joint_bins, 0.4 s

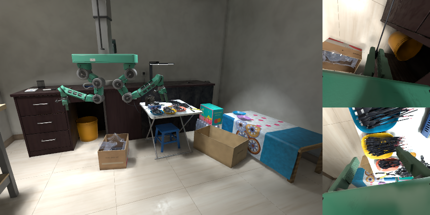R joints 84 -53 71 108 123 144 102, 33 -581 713, 2 -26 -97, 89 44 -10, 104. L joints 91 -56 51 115 60 -133 -105, 40 507 593, 19 7 -98, 90 40 20, 9. Torso joints 14. Base. Camera -1619 -592 1116, 96 3 -28, 3 -100 0

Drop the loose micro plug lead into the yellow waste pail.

128 128 128 128 128 128 128 255 114 122 75 137 105 219 68 13 128 128 128 128
